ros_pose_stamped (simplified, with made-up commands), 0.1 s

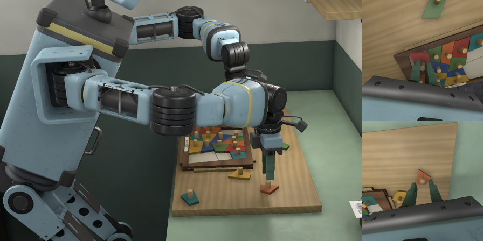R 549 -288 76, -1 0 -100, 8 -100 0, 30. L 507 79 93, 0 0 -100, -58 -82 0, 13. Base. Camera 324 -1715 799, 0 93 -37, 100 -2 -6
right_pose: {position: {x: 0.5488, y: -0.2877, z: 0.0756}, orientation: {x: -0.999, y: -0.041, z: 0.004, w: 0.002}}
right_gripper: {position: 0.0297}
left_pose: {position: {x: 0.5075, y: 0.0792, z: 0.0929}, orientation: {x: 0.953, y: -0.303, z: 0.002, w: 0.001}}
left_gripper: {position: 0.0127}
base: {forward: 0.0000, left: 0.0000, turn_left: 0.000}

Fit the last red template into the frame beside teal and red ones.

right_pose: {position: {x: 0.5489, y: -0.2878, z: 0.0752}, orientation: {x: -0.999, y: -0.041, z: 0.004, w: 0.002}}
left_pose: {position: {x: 0.4938, y: 0.0412, z: 0.0929}, orientation: {x: 0.995, y: -0.098, z: 0.003, w: 0.004}}
left_gripper: {position: 0.0064}
base: {forward: -0.0002, left: -0.0001, turn_left: 0.000}
